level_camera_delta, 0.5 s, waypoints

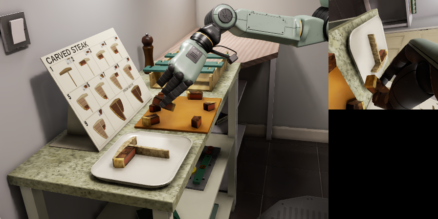R -19 342 869, -64 76 14, -23 -1 -97, 6, tips 20 39 148, 21 73 150, 8 54 76, -13 52 67. Camera 437, -3 39 92, 100 7 0

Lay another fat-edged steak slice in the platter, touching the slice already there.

R492500468490534513494t501507498i501494499m500500500r500500500
